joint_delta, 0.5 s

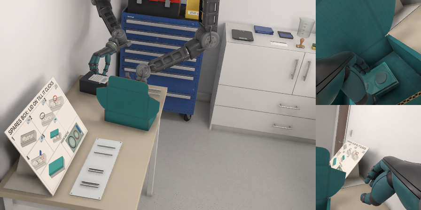R joints -23 33 -46 114 -66 -54 115, 332 -122 196, 50 22 -84, 83 -39 39, 26, tips 15 27 125, 21 67 125, 4 67 125, -13 68 121. L joints -10 9 -43 81 -42 -52 79, 340 70 25, 3 1 -100, -97 -22 -3, 54, tips 14 -12 124, 22 -81 125, 7 -81 125, -11 -43 56. Torso joints 681. Base. Camera 1651 838 1017, -77 -37 -52, -48 87 9

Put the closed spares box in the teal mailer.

R500500500499499501501501t500500500i500500500m500500500r500500500 L500499500497498503503508t500505500i500495500m500495500r500500500 B500500500
